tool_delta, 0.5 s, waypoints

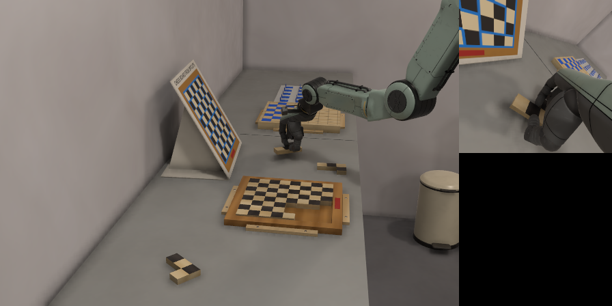R 200 629 1775, -1 100 4, -31 -4 95, 12, tips 22 34 129, 24 77 131, 8 53 80, -14 50 71. Base. Camera 660, 0 34 94, 100 0 0

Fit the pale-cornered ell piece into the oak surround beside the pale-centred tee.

R501498495500500498488t501514494i502486494m500500498r500501498 B500500500
